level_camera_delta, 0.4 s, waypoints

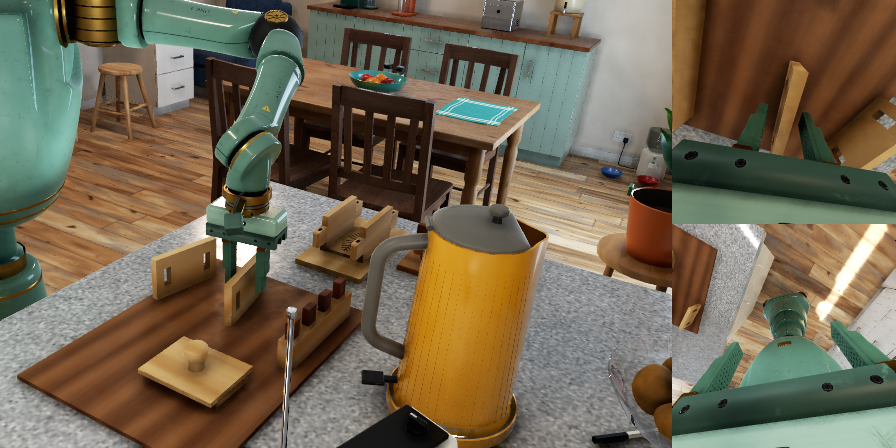R -611 120 816, 0 100 0, -98 0 -22, 110. L -98 510 869, 0 100 0, -95 0 32, 39. Base. Camera 568, 3 42 91, 100 -8 0

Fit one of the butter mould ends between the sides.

R500500500 L500500501500500500461 B500500500
